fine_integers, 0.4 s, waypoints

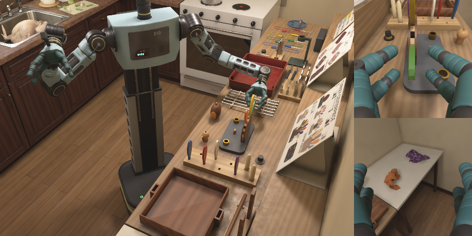R 436 -450 550, 95 -19 -24, -23 -97 -12, 112, tips 19 -66 131, 19 66 131, -19 66 131, -19 -66 131. L 350 470 127, 71 -66 -25, -68 -73 -2, 36, tips 19 26 131, 19 -26 131, -19 -26 131, -19 26 131. Base. Camera 1558 -401 1168, -74 27 -62, 35 94 -1
43648,-44993,54991,24109,-4005,19040,11170,1858,-6585,13116,1857,6570,13121,-1857,6570,13121,-1857,-6569,13122,34974,47033,12710,20284,-8169,15824,3644,1861,2620,13084,1857,-2644,13112,-1857,-2630,13114,-1857,2633,13091,0,0,0

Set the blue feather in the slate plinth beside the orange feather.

43596,-44937,55019,24097,-4005,19052,11170,1858,-6583,13117,1857,6567,13123,-1857,6567,13123,-1857,-6567,13123,32019,49590,16765,20474,-8230,15662,3650,1861,2629,13081,1857,-2633,13118,-1857,-2661,13049,-1857,2624,13066,-1,1,-1
